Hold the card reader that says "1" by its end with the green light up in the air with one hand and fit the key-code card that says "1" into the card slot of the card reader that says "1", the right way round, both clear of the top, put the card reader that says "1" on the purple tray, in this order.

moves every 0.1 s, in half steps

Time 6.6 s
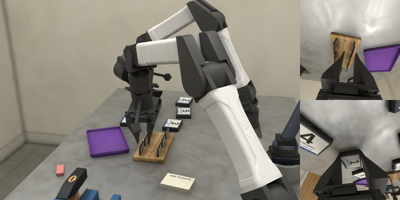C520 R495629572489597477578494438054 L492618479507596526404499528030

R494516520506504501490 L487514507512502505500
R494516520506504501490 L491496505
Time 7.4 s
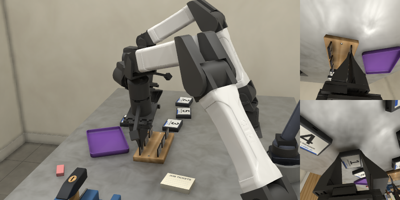C520 R496627571490597476576492436054 L490620480505596528404497528003

R505346404468566481500 L499504508
R496340365458590476500 L497508508499500494500
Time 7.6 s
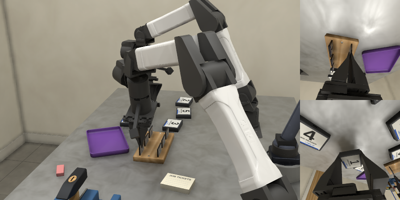C520 R495619568490596474568487428054 L490620480505596528404497528003

R493346335448608471500 L499512506
R490370314441616461500 L502510502499500494500
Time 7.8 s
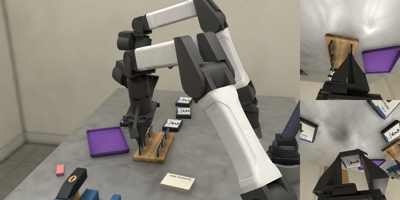C520 R493610559487594468553479418054 L490620480506596527404498528003

R493392313438616450500 L504502498497500494500
R490408320439614440500 L509484487493500493500
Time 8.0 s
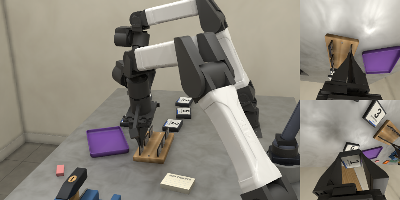C520 R492604548487591460531465412054 L490620480506596527404498528003

R485412328440610434500 L514460475486502497500
R483414334442606431500 L516422461477512510500
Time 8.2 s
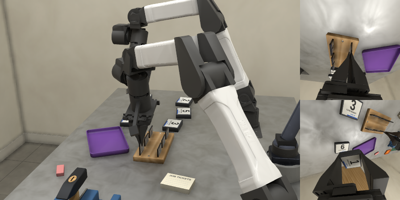C520 R492598538487587453508453412054 L491617479506596526404499528003

R480416338442602427500 L520386452465524527500
R478422341443598423500 L530356453457540550500
